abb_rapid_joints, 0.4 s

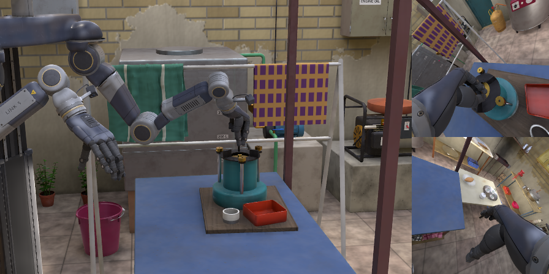R joints 54 57 -66 120 40 -98 40, 463 -204 331, 0 0 -100, 100 0 0, 96, tips 15 -12 123, 21 106 124, 4 106 125, -13 107 122, -28 104 102. L joints 27 42 -15 78 -24 -102 59, 526 455 248, -1 -1 -100, -13 -99 1, 0, tips 15 -40 125, 24 -51 126, 6 -51 125, -10 -40 66, -21 -39 60. Torso joints 714. Base. Camera 1268 -1162 735, -46 85 -26, 88 48 -1
T_ROB_R: MoveAbsJ [54.2,56.6,-66.0,119.8,39.5,-98.3,40.5], vmax, fine, tool0;
T_ROB_R: g_MoveTo 96.0;
T_ROB_R: Set_thumb [14.9,-12.0,123.1];
T_ROB_R: Set_index [21.1,105.6,124.2];
T_ROB_R: Set_middle [3.9,106.3,125.3];
T_ROB_R: Set_ring [-12.5,106.7,121.6];
T_ROB_R: Set_little [-28.2,104.3,102.2];
T_ROB_L: MoveAbsJ [27.4,42.0,-14.8,77.5,-24.3,-102.4,58.7], vmax, fine, tool0;
T_ROB_L: g_MoveTo 0.0;
T_ROB_L: Set_thumb [15.0,-40.2,124.6];
T_ROB_L: Set_index [23.7,-51.0,125.7];
T_ROB_L: Set_middle [6.2,-50.7,125.5];
T_ROB_L: Set_ring [-9.9,-39.8,65.8];
T_ROB_L: Set_little [-21.3,-39.1,59.7];
Set_torso [714.5];
Set_base [0.0,0.0,0.0];

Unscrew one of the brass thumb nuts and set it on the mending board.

T_ROB_R: MoveAbsJ [54.1,56.6,-66.0,119.8,39.5,-98.3,40.5], vmax, fine, tool0;
T_ROB_L: MoveAbsJ [30.5,42.7,-14.6,81.2,-20.1,-100.1,48.0], vmax, fine, tool0;
T_ROB_L: Set_thumb [15.2,-44.2,123.1];
T_ROB_L: Set_index [23.2,-48.1,124.4];
T_ROB_L: Set_middle [6.1,-48.3,124.2];
T_ROB_L: Set_ring [-9.9,-40.3,61.7];
T_ROB_L: Set_little [-20.6,-39.6,55.5];
Set_base [-0.1,-0.2,0.0];
